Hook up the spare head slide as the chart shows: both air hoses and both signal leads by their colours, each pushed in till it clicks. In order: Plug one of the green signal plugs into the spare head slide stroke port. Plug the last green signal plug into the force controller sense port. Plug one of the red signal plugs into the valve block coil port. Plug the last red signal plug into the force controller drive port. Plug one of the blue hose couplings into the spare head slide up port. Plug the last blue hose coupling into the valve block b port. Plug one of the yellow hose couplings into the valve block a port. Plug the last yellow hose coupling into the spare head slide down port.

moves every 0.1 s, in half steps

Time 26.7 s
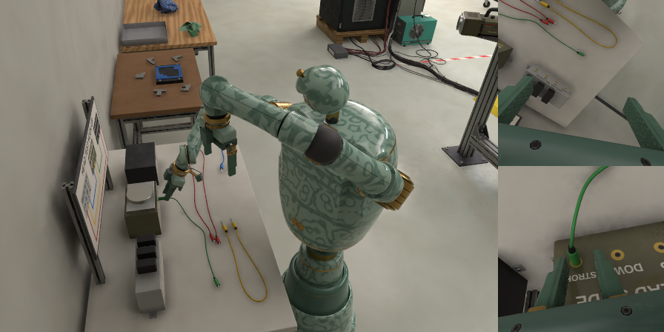C537 R416776562453587487527500404031e474693625 L478671480500600500558500419110e541634448

R539480431501464497500
R541486427500462496500
R544488423501460497500
R549490420501462497500
R549492417501462497500
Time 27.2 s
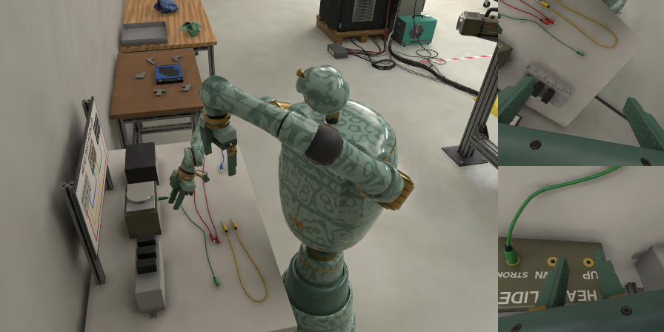C537 R428771542462588473558500419031e472699622 L478671480500600500558500419110e541634448

R550496414502462496500
R550500414502462496500e479546459
R553502415502462496500
R553502415503462498500
R553506415503462498500
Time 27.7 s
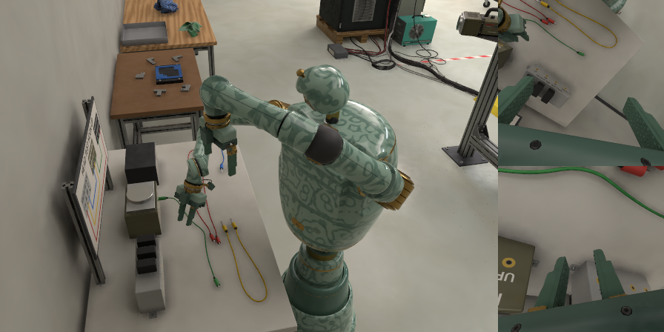C537 R441771519475590464583500444031e467713610 L478671480500600500558500419110e541634448

R551508416503462498500
R549508420503462498500
R548510423503462498500
R545512425503462498500
R542514428503462498500
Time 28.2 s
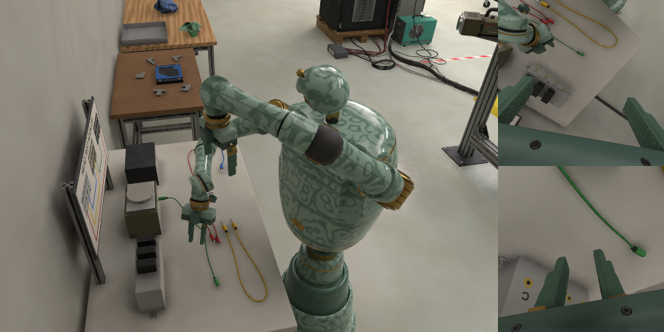C537 R454774497491591461597500477031e462724592 L478671480500600500558500419110e541634448

R541516434504462500500
R539516438504462500500
R538516441504462500500
R534516445504462500500
R530516450504462500500
